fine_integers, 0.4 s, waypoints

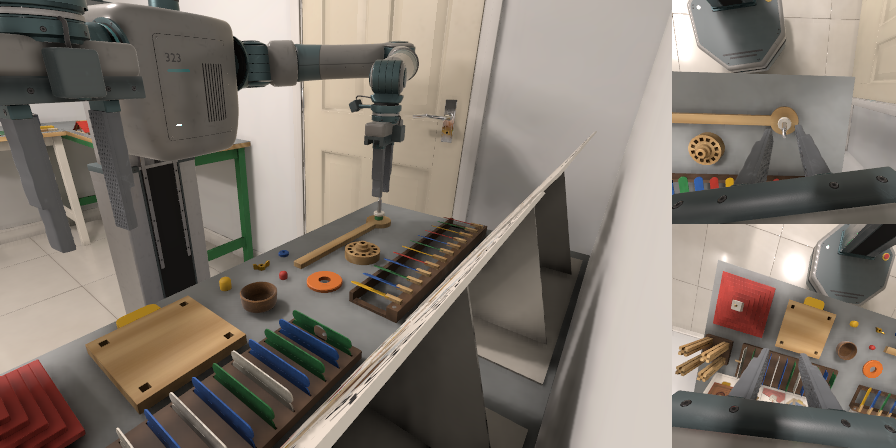R 443 -420 213, 0 0 -100, 0 100 0, 50. L 491 213 93, 0 0 -100, -2 100 0, 37. Base. Camera 809 -586 356, -45 81 -39, 87 49 2
44294,-42003,21299,14,31391,-3,4975,49069,21267,9275,-287,31403,32,3733,0,0,0

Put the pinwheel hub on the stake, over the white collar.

44316,-42050,21300,4,31427,-19,4975,51101,12116,11892,-345,31395,-7,7631,-45,59,-4
